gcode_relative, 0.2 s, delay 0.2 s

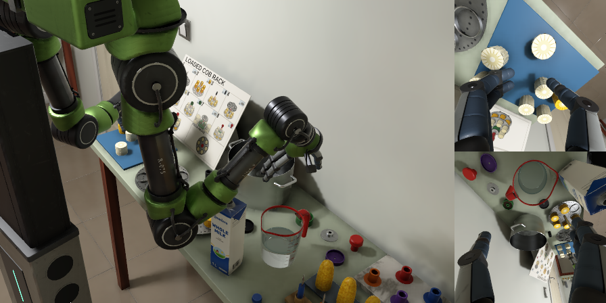R 445 -321 1167, 18 29 -94, -86 50 -1, 126, tips 0 -75 145, 12 74 147, -12 74 147. L 463 407 945, -1 -1 -100, -35 94 -1, 52, tips 0 35 145, 12 -33 146, -12 -34 147. Base. Camera -398 -859 1902, 61 55 -57, 69 -72 3

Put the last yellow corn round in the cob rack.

T2 G91 G1 X10.9 Y34.5 Z-0.7 A0.1 B-0.1 C5.5 S52.0
